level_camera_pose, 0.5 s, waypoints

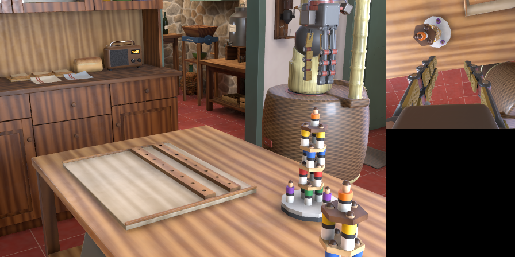R 316 201 1182, 0 100 -1, -42 1 91, 56. Base. Camera 537, 0 28 96, 100 2 0
R579550545500600499458501591056 B500500500

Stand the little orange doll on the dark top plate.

R580551549501600499458501591090
